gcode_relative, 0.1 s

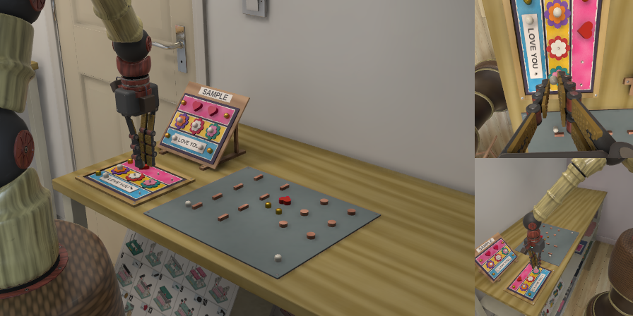R 350 560 73, 0 -1 -100, 89 45 0, 13. Base. Camera 83 -966 716, 29 87 -39, 95 -32 -3

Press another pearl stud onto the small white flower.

G91 G1 X-3.8 Y11.8 Z-4.8 A0.0 B0.0 C0.0 S0.5
